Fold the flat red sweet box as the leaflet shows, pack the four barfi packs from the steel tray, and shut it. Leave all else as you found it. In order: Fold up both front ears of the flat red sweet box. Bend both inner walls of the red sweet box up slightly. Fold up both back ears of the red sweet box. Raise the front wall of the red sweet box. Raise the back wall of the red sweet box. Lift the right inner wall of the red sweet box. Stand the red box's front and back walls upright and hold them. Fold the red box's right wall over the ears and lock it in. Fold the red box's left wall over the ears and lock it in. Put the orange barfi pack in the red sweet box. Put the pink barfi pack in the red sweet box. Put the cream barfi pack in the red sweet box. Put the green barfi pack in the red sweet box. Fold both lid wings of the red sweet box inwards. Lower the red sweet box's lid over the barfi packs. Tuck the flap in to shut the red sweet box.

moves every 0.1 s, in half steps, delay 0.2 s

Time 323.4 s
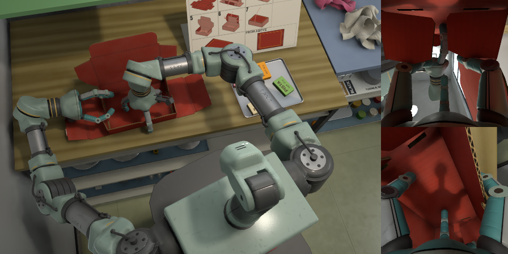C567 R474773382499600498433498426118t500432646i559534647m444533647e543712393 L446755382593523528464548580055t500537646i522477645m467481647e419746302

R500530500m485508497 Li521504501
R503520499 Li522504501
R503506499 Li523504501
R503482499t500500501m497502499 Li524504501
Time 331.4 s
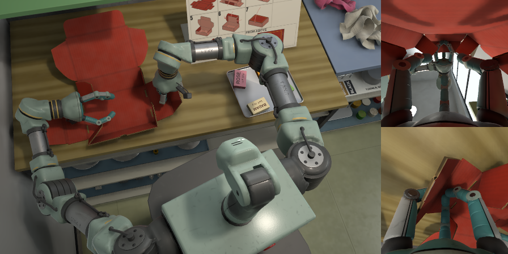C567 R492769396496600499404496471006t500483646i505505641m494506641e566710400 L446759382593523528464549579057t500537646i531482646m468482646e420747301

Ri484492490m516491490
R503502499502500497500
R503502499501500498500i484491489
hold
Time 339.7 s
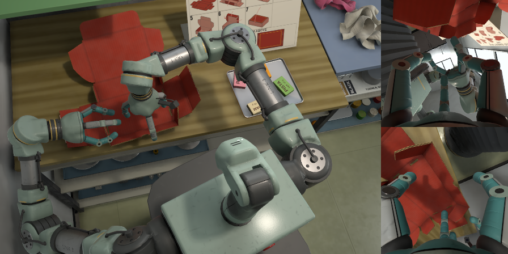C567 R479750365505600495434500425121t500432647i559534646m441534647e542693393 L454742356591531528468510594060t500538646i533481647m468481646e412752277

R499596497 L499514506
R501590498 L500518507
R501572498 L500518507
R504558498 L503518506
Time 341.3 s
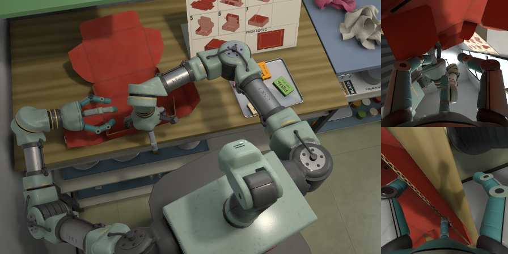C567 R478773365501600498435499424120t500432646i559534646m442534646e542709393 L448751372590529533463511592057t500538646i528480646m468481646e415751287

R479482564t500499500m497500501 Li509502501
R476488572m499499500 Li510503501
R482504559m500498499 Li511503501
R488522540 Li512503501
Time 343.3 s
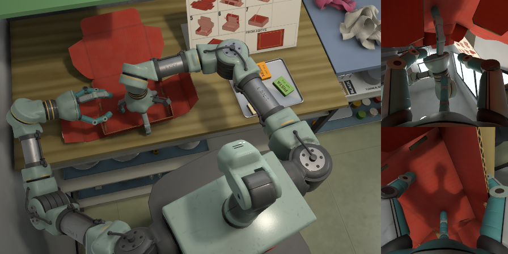C567 R472773380500600498436499423123t500431646i559535646m436533646e540707392 L445746380588529539453531583066t500538646i543479647m468481646e415748293

Rt500503501i498498501m500501501 L472488590437462472500
Rt500507501i491494502m511498503 L476512581444468476500i496501500
Rm512498503 L481536563457474482500
Rt500507501m512497502 L493552531474484489500
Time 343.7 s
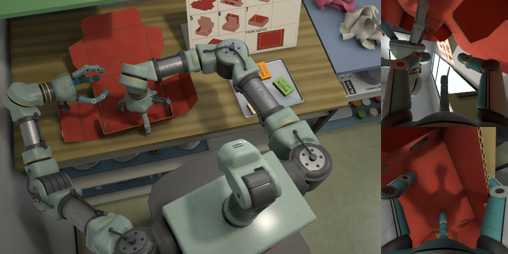C567 R472773380501600499436500423125t500432647i559535646m433534646e540707392 L440743396583530546447566553060t500538646i534481646m468481646e417741304

L505550496
L514530469497502498500e506536474
L519506453501508498500
L522500443499512497500
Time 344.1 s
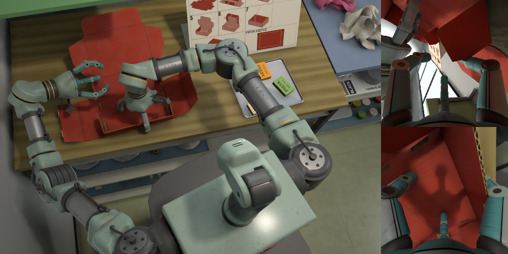C567 R472773380502600498435500424121t500433647i554532647m434536645e540707392 L439751400581532549447576537059t500536646i533481646m468481646e420742308

L521500441499514497500t500504501
L521504441500514496500t500505501
L520508442500514496500
Rt500504501i498498501m509497503 L520510447500514496500
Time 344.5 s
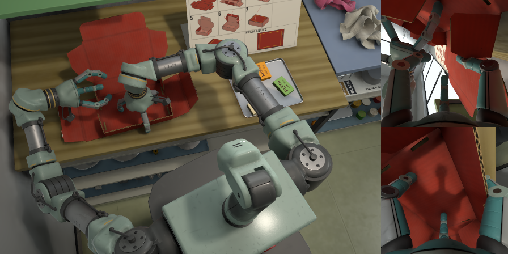C567 R472773380502600498435500424121t500433647i554532647m434536645e540707392 L442750391584531544450577541059t500536646i533481646m468481646e419745303

Rt500503500i500499500m508498502 L516512454502512497500t500502500
Rt500502500i501500500m507499502 L512512468509512501500
Rm506499502 L507512481517510503500
Rt500501501i500500501 L503512488531512507500
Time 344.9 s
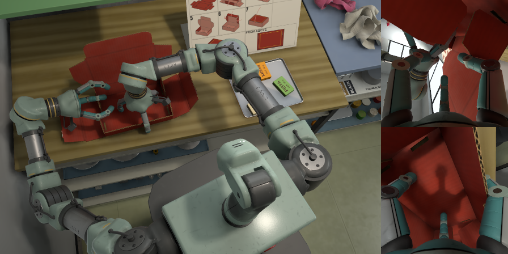C567 R472774380502600498435500424122t500433646i555532647m434536645e540707392 L444752382588529538455577545061t500539647i533481646m468481646e418748297

Ri500500501m505500503 L501516487539512509500
Rm505500502 L498518487545512510500
Rt500503501i496497501m508498503 L500520488543512509500
Rt500506501i492495501m512496503 L501522491535510507500t500503501
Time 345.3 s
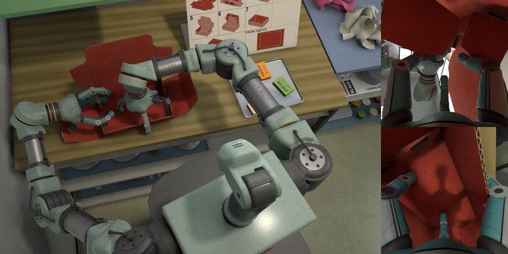C567 R472774380502600498436500424124t500433646i559534647m433535645e540707392 L445754379589526537455563564060t500537646i533481646m468481646e417751293

L500524496523508504500
L501528498
L501530498i505502500
L502528501502500501500i509503501
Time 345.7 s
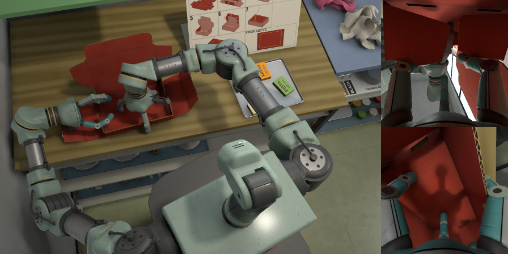C567 R472774380502600498435500424120t500433646i553531647m434536645e540707392 L445755378590522536457550575056t500537647i525476646m468481646e418751292

L502526501t500505500i513504501
Rt500505501i498499501m510497503 Lt500507501i516505502
Rt500503501i500500501m508498503 Lt500508501i518506502
Ri501501500m507498502 Li520506502
Rt500501500i502501500m506499502 L502522501504500500500t500509500i521507501
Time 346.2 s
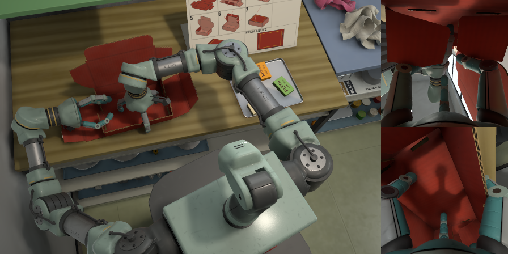C567 R472774380502600498435500424120t500433646i554531647m433536645e539707392 L445756378590523536457550575054t500535646i521475645m468481646e417751293

L502510501511504504500t500509501i522507501
Ri502500500m505500502 L502492501522508510500t500509501i523508501e501498505
L502468504534514518500i523508500e496486511
Ri499499500m506499502 L503446506536516521500i521508500e490474517
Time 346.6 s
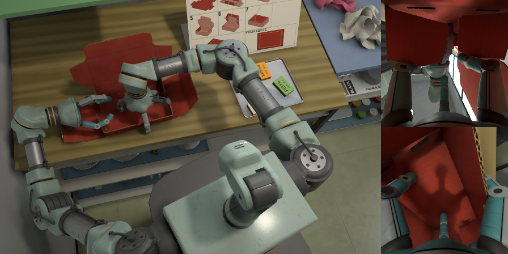C567 R472774380502600498436500424123t500433646i556533647m433536645e539707392 L444755378590524535457548577059t500539647i527476646m468481646e417751293

Rt500503501i496498500m509497503 L495442527518506513500t500496499i498506499m504503499
Rt500506502i494497501m511496504 L487446553491490499500t500485496i476508495m515509495
Rt500505502 L482462573464476486500t500474492i460513487m527516488
Rt500505501i498499501m509497503 L480474586447468480500t500471489i461516482m531518483
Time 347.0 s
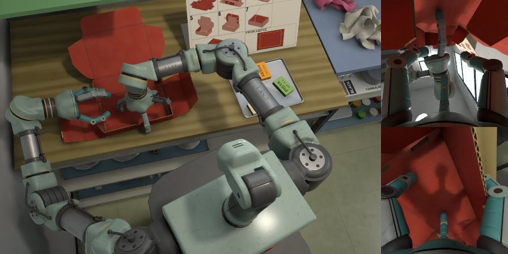C567 R472774380501600499435500424122t500433646i556532647m434536645e540707392 L444747381590529534458532585065t500542647i541485647m469482646e415746296

Rt500503501m508497502 L477482591440464476500t500508503i510492504m486492505
Ri501500500m507498502 L477488591438464475500i523486510m476486510
Ri501500500 L480516577449468479500m475485510
Rt500502501i501501500 L487542557461476487500
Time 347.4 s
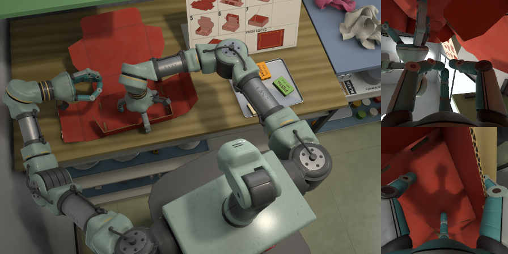C567 R472774380502600499435500424121t500433646i554531647m434536645e540707392 L439743398586530542449565557037t500530645i521488644m478488644e418736310

Rm506499503 L497556521477486491500t500501499
Ri500501500 L509548489
Rm506499502 L515526463498504499500t500501499
Rt500503500i498499500m508498502 L516504449500510500500
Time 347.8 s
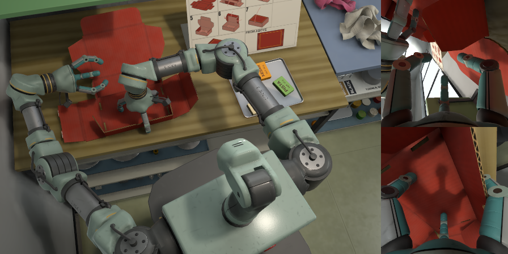C567 R472774380502600499435500424122t500433646i556532647m433536645e540707392 L438750404583532545449577539059t500537647i532481647m468481646e421733316

Rt500505501i495497501m510496503 L516490445501512498500t500501501
Rm511496503 L517494443501514498500e491526464
Rt500504501i497498500m509497503 L518500441502514497500
Ri499499500m508498503 L517504443500514496500
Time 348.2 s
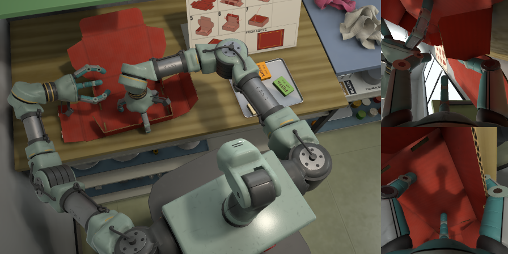C567 R472774380502600499435500424121t500433646i554532647m433536645e540707392 L441751394586531540452577543059t500538647i533481647m467481646e419741307

Rt500503501i501500500m507498503 L516510449500514496500
Rt500502501i502501500 L514512457501512498500
L508514470507510500500t500501500
Rm506499502 L504512481518508501500
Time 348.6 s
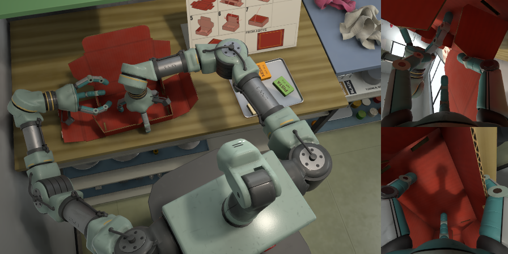C567 R472774380502600499435500424121t500433646i555531647m433536645e540707392 L443751386589530534456577547059t500537647i533481647m467481646e418744302

L500514488530510504500
L500516488540512507500t500502500
Rt500501500 L499518490544512508500
Ri501500500m505499502 L499520490544512508500t500504500
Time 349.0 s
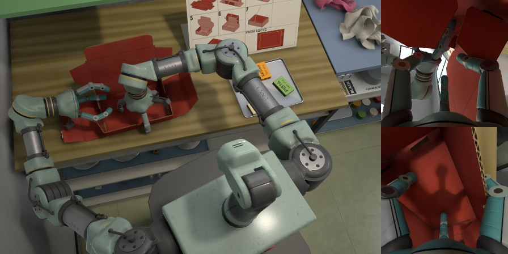C567 R472774380502600499435500424122t500433646i556532647m433536645e540707392 L443753382591526533458567561058t500536646i533481647m467481646e417746299

L500522493534510506500
L500526496521506503500t500505501
L500530500511502502500t500505501
Rt500500501i501501500 L502532501t500505501i505502500
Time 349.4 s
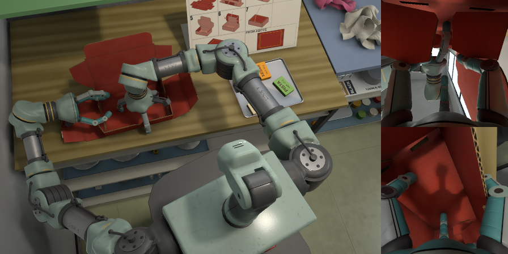C567 R472774380501600499435500424123t500433646i557533647m433536645e540707392 L443755380592523532460551576057t500536646i529479647m467481646e417747297

L503532502t500506501i509504500
Ri500500501m506499502 Lt500508501i513504501
Rt500503501i497498501m509498503 Li515505501
Rt500505502i494497501m512496504 Lt500509501i517505501
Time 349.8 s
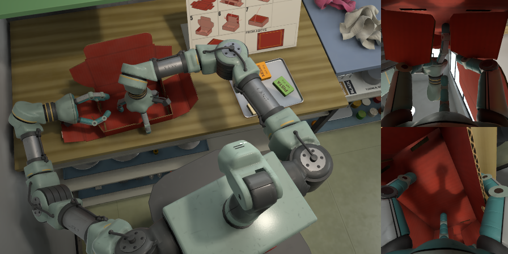C567 R472774380502600499436500423124t500433646i558533647m433536645e540707392 L443755380592523532460549578053t500534646i523478645m467481646e417747297

Rt500507502i491495501m515495504 Lt500510501i518505501
Rm515494504 Lt500511501i520505501
Rt500508501m514494504 Li520505500
Rt500504501i501501500m512495504 Lt500512501i519503500
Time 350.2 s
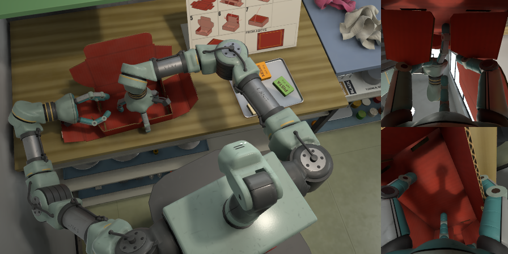C567 R472774380502600499435501424119t500433646i551530648m434536645e539707392 L443755380592524532460549578054t500535646i525479646m467481646e417747298

Rt500503501i504502500m510496503 Lt500512501i517505499
Rt500501501i505503500m509496503 Lt500512501
Ri505503499m508497502 L502530504502500497500t500512501
Rt500501500 Lt500512501i511507499
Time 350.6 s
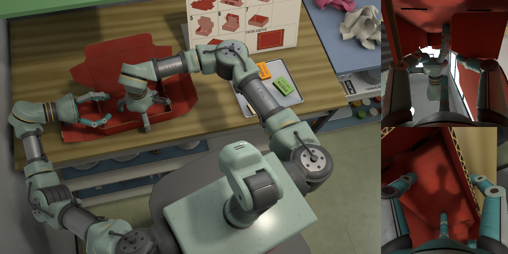C567 R472774380502600499435500424118t500434647i551530648m433536645e539707392 L443755380592524532460549577061t500536646i535478647m467481646e417747297

Ri503502499m507498502 Lt500513501i509507500
Rt500500501 Li508508500
Rt500500501i502501500m507499503 L504532505i507508500
L508532507i506508499
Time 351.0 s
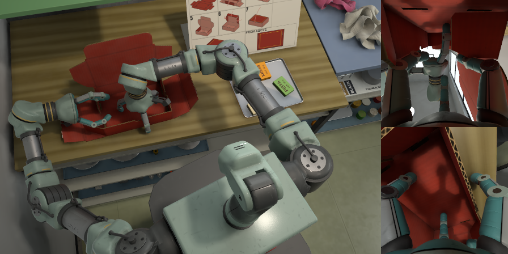C567 R472774380502600499436500424122t500433646i556532647m433536644e539707392 L443755380592525532460549577063t500537646i538479647m467481646e417746298

L513530510i506508499
R510522494t500503500i497499500m510497503 L516530512i506507499
R510510494t500506501i492496501m514494504 L519530511t500508501
R510488494t500508501i491495501m517493504 L516530509i506505499
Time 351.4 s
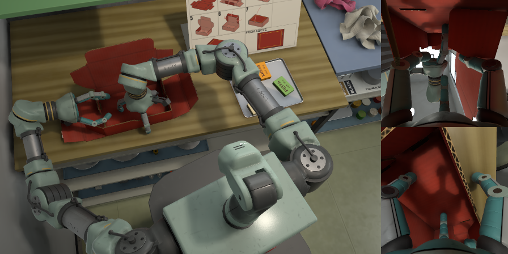C567 R472774380502600499435500424123t500433647i557533647m433536645e539707392 L443755381592525531460549578063t500541647i535482647m467481646e417746298

R510458494t500506501i494496501m516494504 Lt500507501i506505499
R508430495t500495500i508504499m506499501
R504410498t500495499i502501498m499501499 Li506504499
R517410507497504505500t500505499i494497498m504498498 Lt500508500
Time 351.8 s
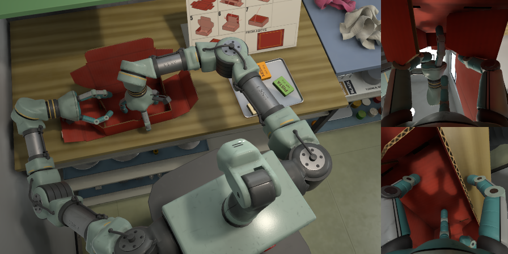C567 R473770380504600496435500424104t500439647i549529648m446531648e540706392 L444755382592525531461549578060t500539647i533483647m467481646e417747299

R534418520495512513500t500512499i492496499m508495499 Lt500507500i507502499
R560432533492520521500t500513500i490494500m510494500 Li508502500
R577444543491526527500t500509500i490494500m511494500 Lt500507501i508501500
R587452549490528533500i490494500m511494500 Lt500507501i509501500
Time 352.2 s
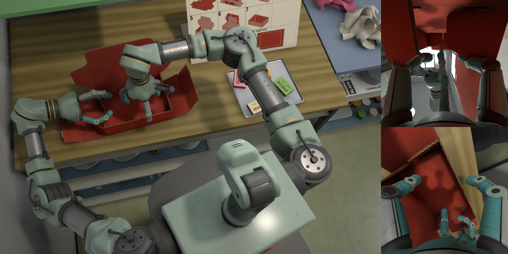C567 R476755381500600494432495426097t500444646i547527646m450529646e544696394 L444756382592525531461549578059t500539647i532483646m467481646e417747299

R589456550489530535500t500504500i490494500m510494500
R592460549485530537500t500505500i490494500m510494500 Lt500506500
R593466548481530540500t500511500i490494500m510494500 Li510502500
R594474549475528546500t500512500i491495500m510494500
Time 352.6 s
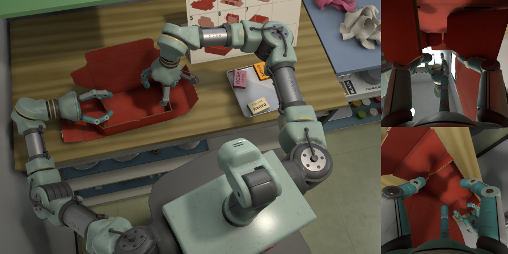C567 R492745391475596489423474442071t500452647i534520647m463522647e575700402 L445756382592525531461549578059t500539647i532482646m467481646e417747299

R598480546472526548500t500512500i495497500m509495500
R598486546468524551500t500511500i497498500m504497500
R596490543467522552500t500505500m503498500 Li510502499
R589506538467522552500t500502500m501500500 Lt500506501
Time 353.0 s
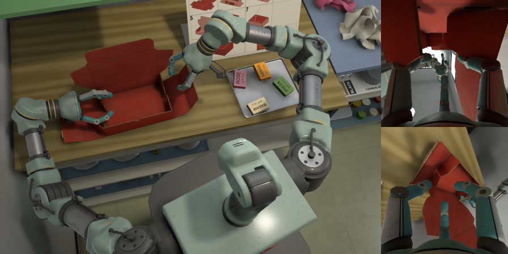C567 R508741399447583481427444461047t500466647i526515647m473516647e606712397 L445756382592525531461549578060t500538646i532481647m467481646e417747299

R577522534471518550500t500504499i494496498m507496498
R553546524477514540500t500502500i499500500m501499500 Li510503500
R527566514485508529500t500504499i496498499m504497499 Li510503500
R507580504492502521500t500500501i503502501m498501501
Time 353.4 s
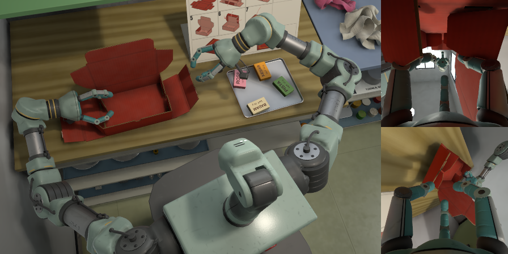C567 R521743404425561476442421479040t500470646i523513646m476514646e624720388 L445756382592525531461549578060t500539647i533480646m467481646e417747299

R498586499494500518500
R495580497495500516500 Lt500505501
R489572496495500516500 Li509504499
R482550494496500511500
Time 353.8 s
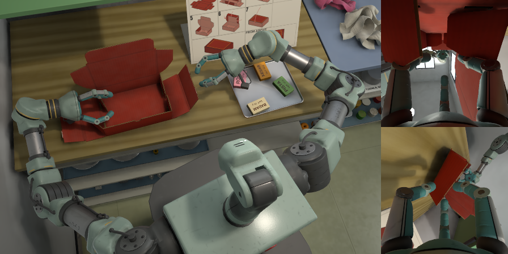C567 R523756405417549474453413485041t500471647i524514647m476514647e629729381 L445756382592525531461549578061t500539647i533480647m467481646e417746299

R477530491498500508500
R481512493 Li510504499
Lt500505500
Lt500504500
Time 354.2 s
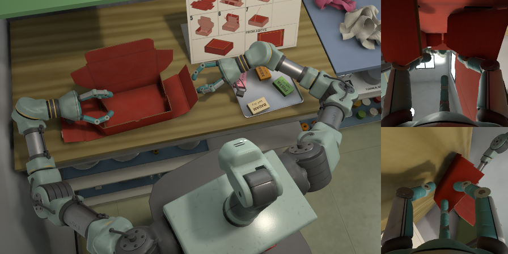C567 R520764404414542473460409487042t500471647i525515647m475514647e628737379 L445756382592525531460549578060t500539647i533480647m467481646e417747299

hold
Li510505499
hold
Li510505500
R497498498
hold
R495498497
R497498498
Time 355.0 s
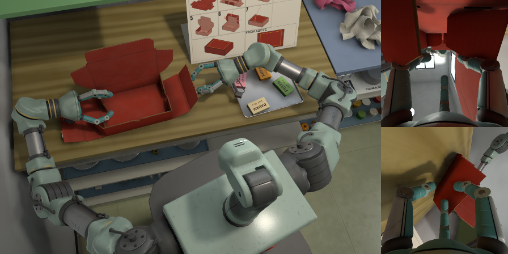C567 R519765404413542473460409487042t500471647i525515647m475514647e627738379 L445756382592525531460549578060t500538647i533481647m467481646e417746299

hold
hold
R488496497499500502500
R476494493
R467482490499500502500
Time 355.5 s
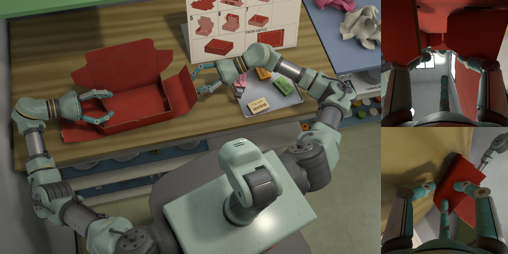C567 R519765404413542473460409487042t500471647i525515647m475514647e627738379 L445756382592525531460549578060t500538647i533481647m467481646e417746299

R461470487 Li509506499
R457462486501500498500
R452462483501500494500
R447464483504500489500 Li509505499
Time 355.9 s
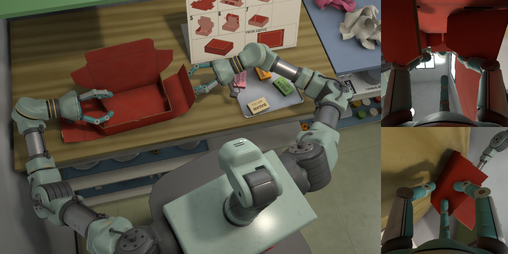C567 R513762402413541473461409488042t500471647i525515647m475514647e623738381 L445756382592525531460549578060t500538647i533481647m467481646e417746299

R444468481505500484500
R441476482507500481500
R444484481507500481500
R447490483507500481500
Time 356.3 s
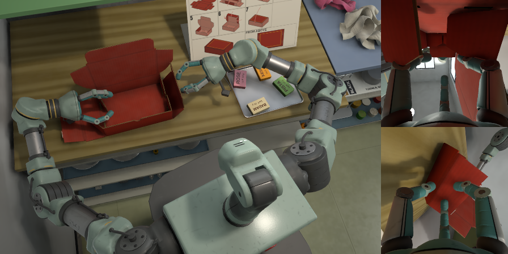C567 R504756400416548474454412486042t500471647i525514647m475514647e616734387 L445756382592525531461549578060t500538647i533481646m467481646e417746299

R458496485506500482500 Lt500505500
R473498491
R487500495m499501500
Lt500506501
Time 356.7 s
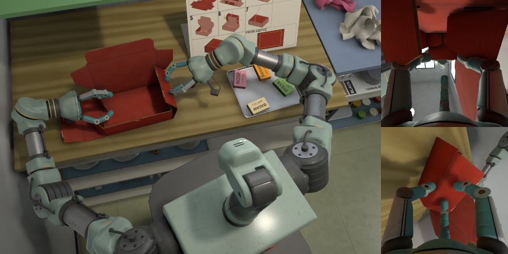C567 R497755397421557475446418483042t500471647i525514647m475514647e609732391 L445756382592525531461549578059t500538646i533482646m467481646e417746299

Li509504500
hold
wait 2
R493508496
R489516496499500502500 Li509504499
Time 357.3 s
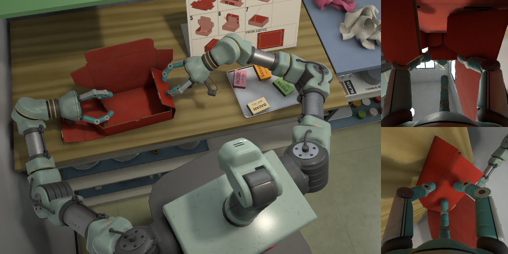C567 R496755397423558476444419482042t500471647i525515647m475514646e607731391 L445756382592525531461549578060t500538646i533481647m467481646e417746299

R485524494i500499500
R482528494498500503500m500499500
R482530494 Lt500505501
R485534494500500500500t500500499 Li510503499
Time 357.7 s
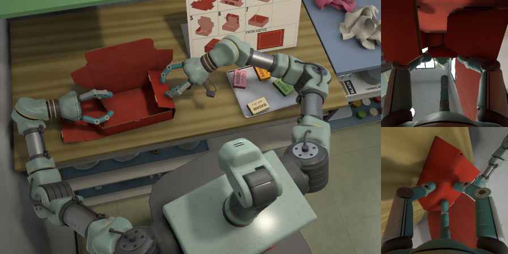C567 R494757396422558475445418483043t500471647i525516647m474516647e607733391 L445756382592525531461549578060t500538647i533482647m467481646e417746299

R487534495502500492500
R489534496506500482500i500495499m500496500
R485526494510500467500m501495500 Li510503500
R483522493516500449500t500499501i500494500
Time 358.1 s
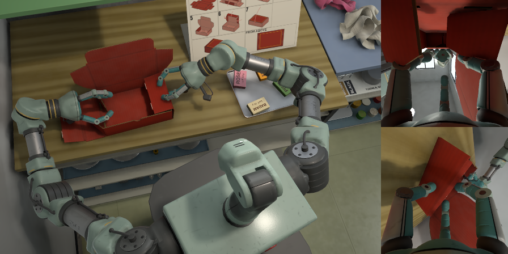C567 R492762396422557475445418482044t500472646i525518647m475517647e605736390 L445756382592525531460549578060t500539647i532482646m467481646e417746299

R481516493519500437500t500501500i498495499m503495499 Lt500504500i510503500
R481512493522500432500t500505499i494494498m507495497
R482510494520502438500i494496498
R484508495519502448500m504497498
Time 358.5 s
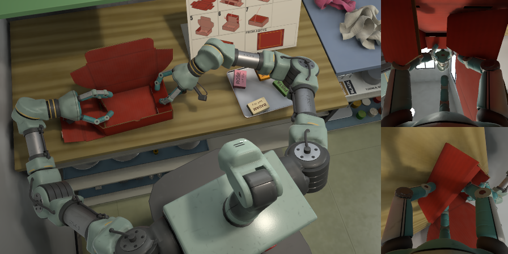C567 R490765395439576480427436476042t500472646i525516646m475515647e595728396 L445756382592525531460549578061t500539647i533481647m467481646e417746299

R490506497513502461500
R494506499509500468500i498497499 Li509503499
R497508501510500467500m501498500
R498510499513500459500t500505499i496496499m504496499 Li508503499
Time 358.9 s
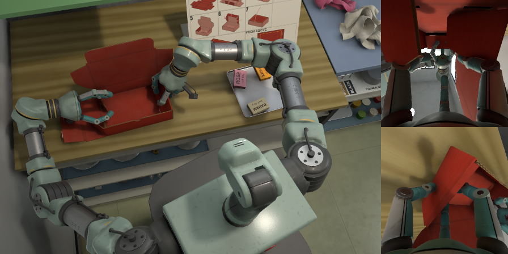C567 R489767395467594490411465472034t500473646i520513645m480513644e578715400 L445756382592525531461549578060t500538646i533481647m467481646e417746299

R498512499515500455500t500506499i495496499m505496499 Lt500504501
R498512499514500457500t500506498i494496498m506496498
R500510500512500468500t500507498i494495498m506496498 Li509503500
R502508501509500477500t500508497i493495497m506495497
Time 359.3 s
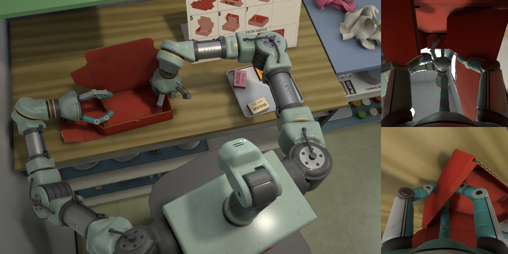C567 R489769395488599496405488470027t500476645i517511644m483511644e566708400 L445756382592525531461549578060t500538647i533481646m467481646e417746299

Rt500508498i493494497m506494497
R503504502501500494500t500509497i493493496m507494496
Rt500510497i493493496m508493496 Lt500504500
Rt500510497i492492496m508492496
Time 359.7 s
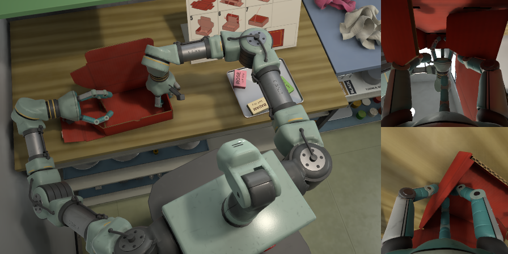C567 R489770395504600502405504470020t500479644i513510643m487510643e556703399 L444756382592525531460549578060t500538647i533480647m467481646e417747299

Rt500511496i491492495m508492496
Rt500512495i491491494m509492495
Rt500514495i491491494m509491494
Rt500514494i491491494m509491494
